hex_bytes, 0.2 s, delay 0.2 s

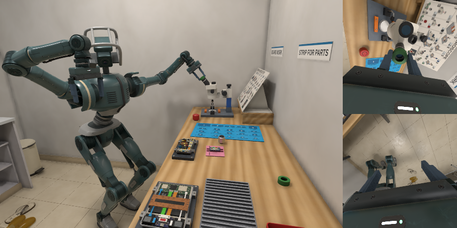R -347 152 808, 0 100 0, -55 0 -83, 110. L 226 179 1541, 59 80 -10, 79 -60 -14, 38. Base. Camera 484, -1 29 96, 100 5 0

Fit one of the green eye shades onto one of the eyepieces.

800800800800800800000800804846800800800FFC800800800
